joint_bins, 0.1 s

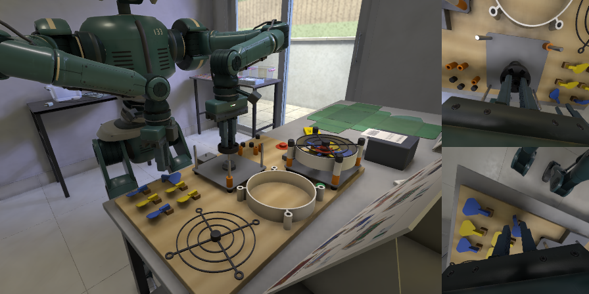R joints 96 27 -112 120 -94 72 -128, 339 -73 76, -1 -3 -100, -65 76 -1, 20. L joints 94 32 -101 108 -89 81 77, 417 94 121, 0 0 -100, 2 -100 0, 16. Torso joints 386. Base. Camera 912 -298 394, -73 54 -42, 61 79 -4

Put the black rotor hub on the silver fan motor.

128 128 128 128 127 128 128 46 128 128 128 128 128 128 128 0 128 128 128 128
